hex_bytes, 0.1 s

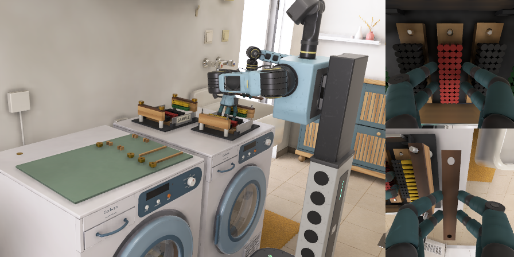R 321 423 1948, 0 100 0, 57 0 82, 18, tips 19 -16 131, 19 18 130, -19 17 130, -19 -17 130. L 202 526 1805, 0 100 0, 57 0 82, 38, tips 19 27 131, 19 -27 131, -19 -27 131, -19 27 131. Base. Camera 1420, 2 30 95, 100 -6 0

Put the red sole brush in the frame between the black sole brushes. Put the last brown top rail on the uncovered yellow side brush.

800800800800800800FA28008008008008008008008008008008008007FC7F97A6800800800A80800800800800800800800800800800800800800800800
